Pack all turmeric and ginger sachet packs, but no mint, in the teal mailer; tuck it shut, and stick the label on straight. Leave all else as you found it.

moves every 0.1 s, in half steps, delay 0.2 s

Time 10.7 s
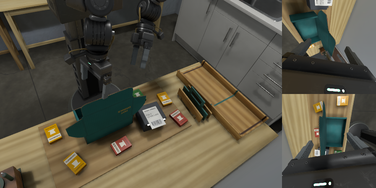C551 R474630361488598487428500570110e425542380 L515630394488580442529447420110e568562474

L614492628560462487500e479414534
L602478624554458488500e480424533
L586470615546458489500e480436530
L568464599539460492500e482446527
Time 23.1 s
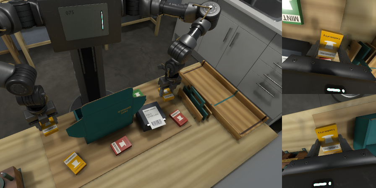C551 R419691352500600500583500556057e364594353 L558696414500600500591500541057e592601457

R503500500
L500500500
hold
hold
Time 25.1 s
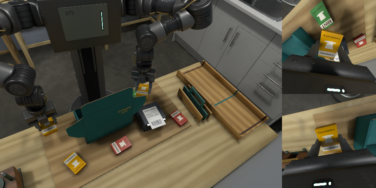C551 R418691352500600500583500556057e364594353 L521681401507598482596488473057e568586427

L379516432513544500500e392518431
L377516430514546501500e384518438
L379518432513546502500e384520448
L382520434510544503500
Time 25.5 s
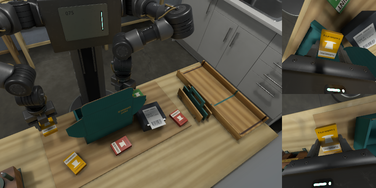C551 R418691352500600500583500556057e364594353 L497684388505599489582490443057e546588411

L388530436510542503500
L402546444508536503500
L436572462505524504500
L469592482502512501500
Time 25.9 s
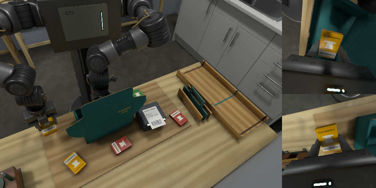C551 R418691352500600500583500556057e364594353 L474688375501600497561497421057e523593401

L496594495e477562490
L503578500500500500513
L504544501
hold
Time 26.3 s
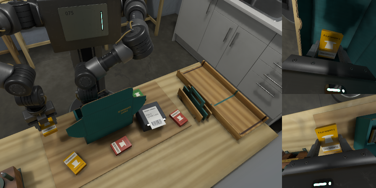C551 R418691352500600500583500556057e364594353 L465704370500600500551500414057e511606398

L500502500497500500500
hold
hold
hold
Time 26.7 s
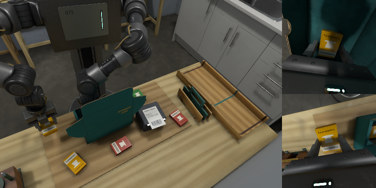C551 R418691352500600500583500556057e364594352 L465710370500600500551500414070e510609397

hold
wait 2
L502498501
hold
L502500501
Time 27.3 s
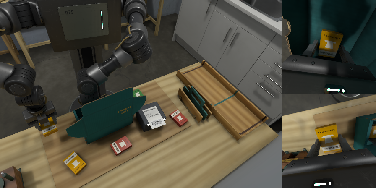C551 R418691352500600500583500556057e364594353 L465710370500600499551500414070e511609398

hold
hold
R535486514500482497500 L500462500
R571474528498462496500 L503424502
R606464542498442496500 L517394508497494500500
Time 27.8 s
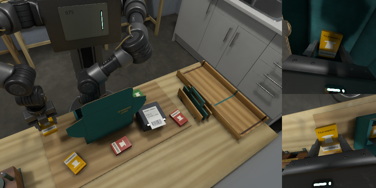C551 R418691352500600500583500556057e364594353 L465710370500600499551500414070e511609398

R622468551498432496500e610472497 L537394520496486502500e556422519
R629476554498426496500e622474504 L568424536490470503500e592440527
R628488556498420499500e633482510 L596458552486458505503e621464536
R625500556499418502500e640492517 L613484562482452507500
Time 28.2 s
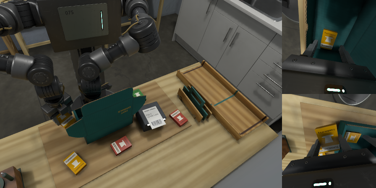C551 R439685360503600500555498583057e379590351 L469691372499600497556498417070e517597399

R627510558498416503500e641498526 L618488563481450508500
R626514559498416503500e642506537 L615490564483450510500
R621518558498416503500e638510546 L614490561484450511500
R614532555499420502500e629518552 L618492556488448513500
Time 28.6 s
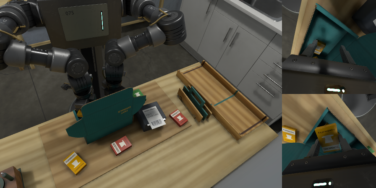C551 R463686371502600500503500600057e406588355 L491687383497599484580492440073e542592408

R598550546499430502500 L624496545492448514503
R566576529499454502500 L628500529498446513500
R532592514500478500500 L632504514503444512500
R506592502501494498500 L630508497512442511500
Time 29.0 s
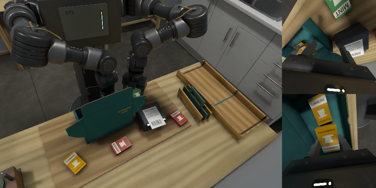C551 R484693381500600500453500588057e431591364 L514685394496597475596497472076e567593424

R497574498501498498513 L629510482517442510500e555510574
R497542498498500499500 L628512473520442507500e531504546
R498516499 L628514469521442506503
L628516466520442503500
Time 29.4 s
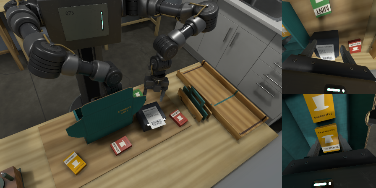C551 R486709382500600500448499586057e438604366 L540687392497598481599505511076e583596442

L626516465522444501500
L614514468518448499500
R498500499 L599510472516456499500
L560506483510472497500
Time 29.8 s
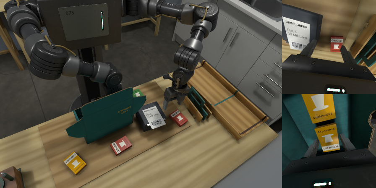C551 R487710382500600499448500586070e438606366 L564690386499600495588504548079e585599444

L524502491
hold
hold
hold
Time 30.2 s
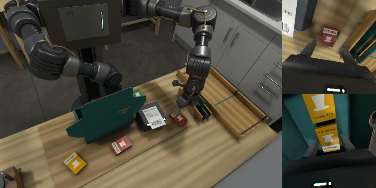C551 R487710382500600499449500586070e438606366 L575691383500600501578500562079e583600440

L500500500
R500494500 L500506500500500500497
R500462500 L500538500e498514493
R498424499 L500572500
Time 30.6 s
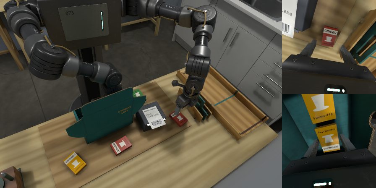C551 R486710382500600500449500586070e438606366 L575691383500600500579500562079e582600439

R485394494500494500500e472414497 L500592500500500500497
R464390485500484503500e455404494 L501588498
R427412470501466506500e432414484 L500562500498500499497
R395440456501452506503e412436474 L499534502
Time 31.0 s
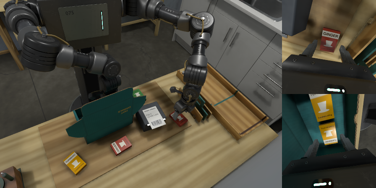C551 R485695381500600499446501584070e436597365 L575705383500600501579499562073e582606437

R376462449500444507500e398448469 L498508499500500500497
R371468446501442508500e395452474 L498502499500500500500
R372470447501442508500e394458481 L500500500500500500497
R374468448503442510500e390458487
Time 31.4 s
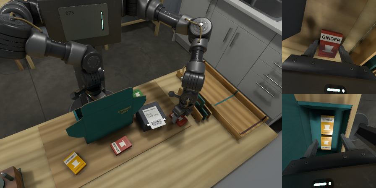C551 R465684373497600498423498564073e420582361 L575711383500600501579499562067e581612436

R377468448504444508500e392462494 L500498500500500500497
R379468442504442508503e390470497
R388472426500442507500e389492494 L498498499500500500497
R406478409498442506500
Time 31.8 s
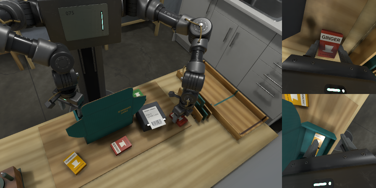C551 R441677363492600498405493530073e398574358 L575711383500600501579499562061e581612436

R438484386496448505500e436512495 L502500501500500500497
R473492370493454502500e470524490
R505502364490464500500 L502502501
R528508363488470499500 L500496500
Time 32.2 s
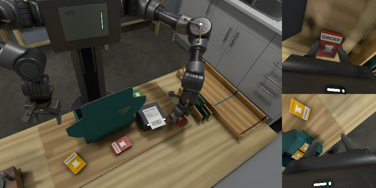C551 R425673344491599494401490494076e379573358 L575711383500600501579499562057e581612436

R550518373491466498500e557546480 L500464500
R568532389496454499503e576560479 L500428500
R588554436506436499500e586570482 L500402500
R602570484516424499500e594568491 L498400499
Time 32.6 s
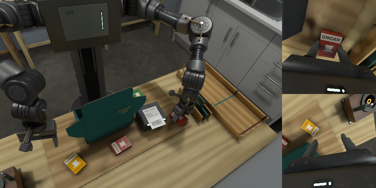C551 R430676318493599487405490471076e383580355 L575707383500600501579499562057e581610436

R598572526521426498500 L500430500
R582560544521438496500
R549536534512462497500 L500496503
R521516516
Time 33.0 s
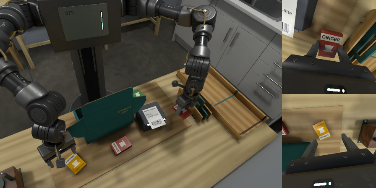C551 R447688316498600496428496431079e401592352 L575691383500600500579499562057e582600439

hold
hold
hold
R501538498500500500497 L462492514499514502500
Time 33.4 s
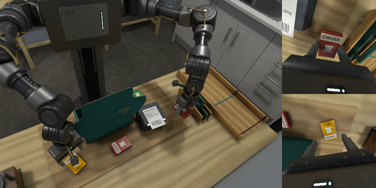C551 R451691319500600500436499423079e406596353 L575691383500600501579499562057e582600439

R501576496500500500496 L423482530496528505500
R497598498e510580493 L388472543495540506500
R497586498498502499497e502578494 L376470549497542508500
R498560499e501558498 L370468553497546508500
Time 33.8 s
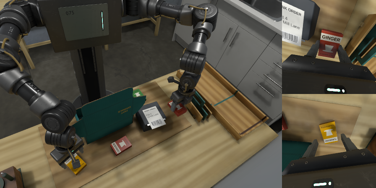C551 R452700318499600500437500423075e407601352 L566689387498600499585502552057e583598441

R498532499500500500497 L368470553497546508500
R501510498500500500500 L366470549495548506500
R500506503500500500497 L364474541496550505500e462474457
R500500500 L363480522495554504500e442472437
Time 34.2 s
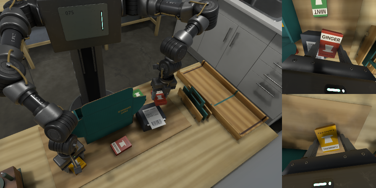C551 R451711318499600500436500423069e408612351 L541683396494600498597507524057e583595442

R498500499500500500497 L359488502496558502500
L360500477496562499500
R500500500500500500497 L368510456498562496500
L377518438498562493500
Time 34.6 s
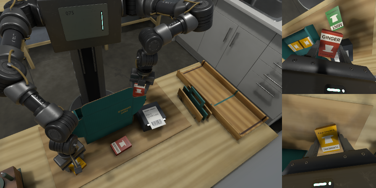C551 R451711318500600500436500423063e408613352 L514680400492600497599508487057e573590431

R500498500500500500497 L382520427498562493500e368506413
L384522421498562493500e364506425
R499500502500500500497 L389524422499560494500e361508438
L389526422499560494500e356512449
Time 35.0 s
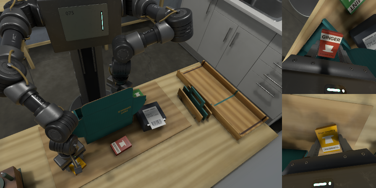C551 R451711318499600500436500423058e408612352 L491683387495600499585503448057e549591411

R500494500 L394530425500558493500
R500462500 L417554440501544496500
R500426500 L449578462500528497500
R502402501 L482586484498512499500
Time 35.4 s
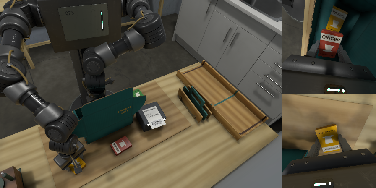C551 R451711318499600500436500423057e408612352 L469689373499600501558501419057e522593401

R503398502500500500500 L496574495497504500513
R503432502 L504544498
R500470500 L503518500
hold
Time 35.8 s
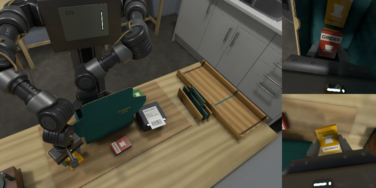C551 R452693318500600500436500423057e405601352 L465704369500600501551501414061e510604398

R498500499
hold
hold
hold
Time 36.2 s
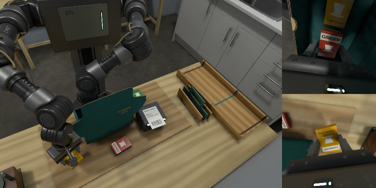C551 R451691318500600500436500423057e405599352 L465705369500600500551500414070e511606398

hold
R478474483510498497500 L500458500e502462504
R452448474519494494500 L505420504500506500500
R418436493524480498500 L527400528499528504500
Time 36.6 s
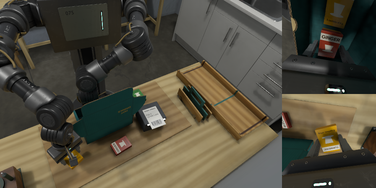C551 R451691318500600500436500423057e405599352 L465705369500600500551500414070e511606398

R398448533523464502500 L554412558500554510503
R404468578514454505500 L580436583498574513500
R424482611504452505500 L596454595495588516500
R462482631491456498500e399454512 L602466597492592517500e651460568
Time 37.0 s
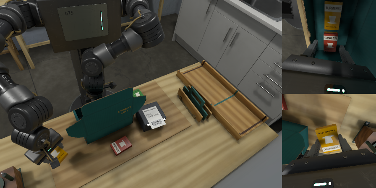C551 R435681319499599515449512415057e397592352 L471688376496600500530501405070e520593401

R495476636483464492500 L607470590491590518500e650466583
R529472634480468487500 L615474576488582519500
R553476630479468484500 L627478560486574519500
R580492613484464488500 L635482536484560518500
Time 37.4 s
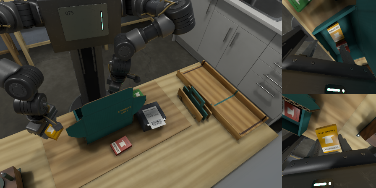C551 R429677343497600507475507404057e378583353 L491681393485599500472495404073e549584413

R604508598490458493500 L641486518484550518503e624516631
R620526580496454499500 L642490501484540518500e599518624
R626534565499454502500 L641492486484534518500e574520608
R631540556502452504500 L632492464479540512500e546514575
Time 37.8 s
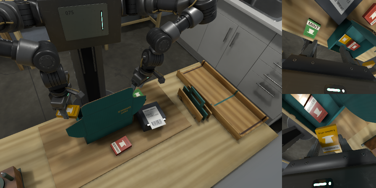C551 R444676364503600498500498400057e385580354 L517677400472596498439480423073e576585437

R630540553502452504500 L614494441472552504500e517506530
R626540552502454504500 L565498406466566489500
R622546551502456501500 L512500377461576476500
R592564537502466501500e603544542 L462508364459582472500
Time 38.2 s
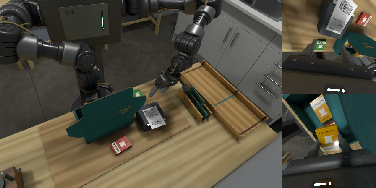C551 R470684375501600499532499405057e414584358 L542676392463593493422465449076e587587453

R559586522500476500500 L434516368462586474500
R526590509 L410530380463590482500
R509576502501496498513 L396538395463592492503
R498546499 L387550408463592500500
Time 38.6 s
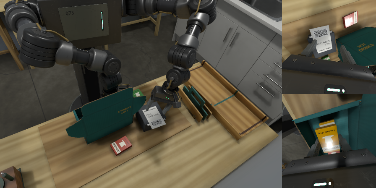C551 R486697382499600500551500414057e436593366 L536678367473595486404473507076e575585435

R498520499 L382552414462592504500
R500502500498502499500 L386548425462584507500e436566435
L402540437467570508500e446562449
L436526462476544505500e467544470
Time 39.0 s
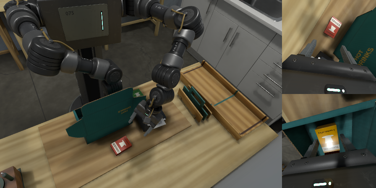C551 R487705382500600500552500414070e438602366 L515687349463591483427482566079e560593418

Le482516487
hold
R499498502
L497500500
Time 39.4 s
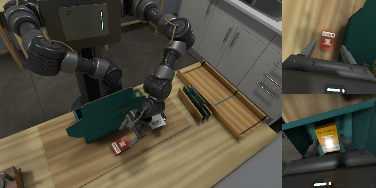C551 R487705382500600500551500414070e438602366 L505691343456588482447491584079e553601411

hold
hold
L497502498
hold
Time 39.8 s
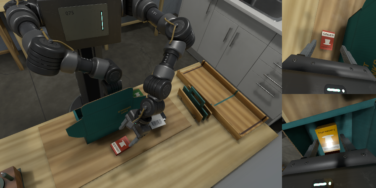C551 R487705382500600500551500414070e438601366 L505691343456588482447491584079e553601411

hold
hold
R500462500 L488532496500500500497
R494424498500500500503 L474566491500500500496
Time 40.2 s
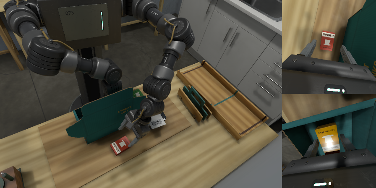C551 R487705382500600500551500414070e438601366 L504692342456588482447491584079e552601411

R469404484497502498500 L472588491
R436414469496506495508 L477582490500500500497
R406434452495510494500 L486558495
R389456444496514492504 L494532498500500500497
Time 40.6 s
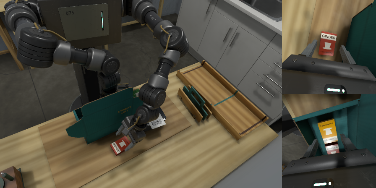C551 R483692381501600499550498414078e434593365 L501704341456588482447490584072e549609408

R380468443496514492500
R380470443494514491505e360470470 L502504501500500500497
R380470443494512491500e354472481
R380470443497512490506e343480490 L499498502498500499497
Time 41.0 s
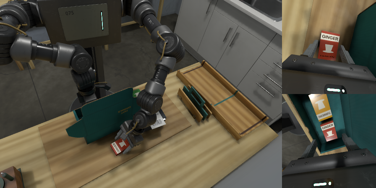C551 R462683370507600495543493410087e410584357 L500710340456588482447490584066e546615407

R383470442505506486500e323498500
R386466442513500480509e306514515 L498498499500500500497
R389464442522490471500e290528533
R395462444532482464508 L500500500500500500497
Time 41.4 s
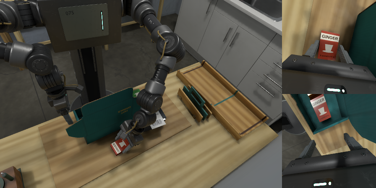C551 R440677359515599495536490407100e380581354 L500710341456588482447491584060e546615407

R410464450536474459500 L499500502
R427466458534474458500
R458478473522482471500
R484490488510492487500 L503494500
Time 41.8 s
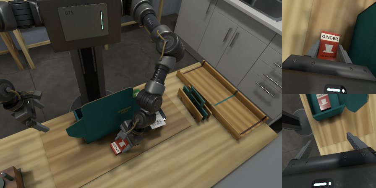C551 R420670348537591518547498412110e342588362 L499710341456588482447491584058e546615407

L508466503
R503500502 L514432505
L523406510
L528406513
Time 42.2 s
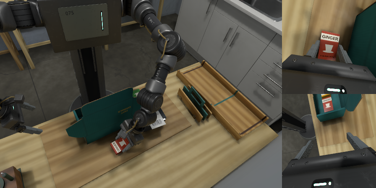C551 R416668346545585527551500414110e335591365 L500706341456588482447491584058e547614407

L523436510
L511474506502502501497
L502498501502502501496
L500500497500500500508
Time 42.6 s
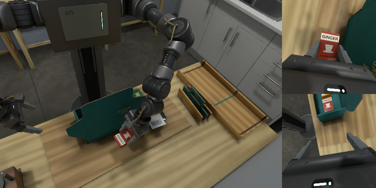C551 R416668346544586526551500414110e335591365 L504691343456588482447491584058e553601411

hold
hold
hold
hold
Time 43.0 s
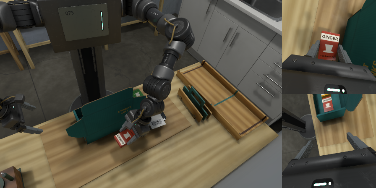C551 R416668346544586526551500414110e335591365 L504691342456588482447491584058e553601411

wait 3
L502498501
L503498502
hold
hold
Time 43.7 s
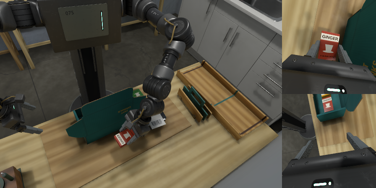C551 R416668346544586526551500414110e335591365 L504691343456588482447491584058e553601411

hold
L534486525510486497500
L569472552519472494500
L599460574526460492500
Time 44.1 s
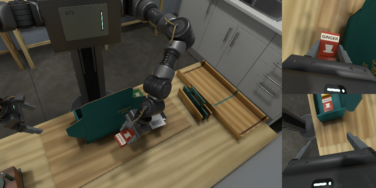C551 R416668346544586526551500414110e336591365 L505691343456588482447491584058e553601411

L606456585529456492500
L611454588527452490500
L613454590528450489500
L604460598526454489500
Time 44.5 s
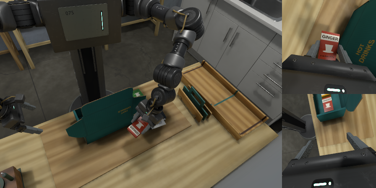C551 R416668346544586526551500414110e336591365 L521684355464592486429482568058e564593421

L588468609523460492500e560474583
L557482628518472496500e564488591
L521492638514484498500
L473498630505496486500
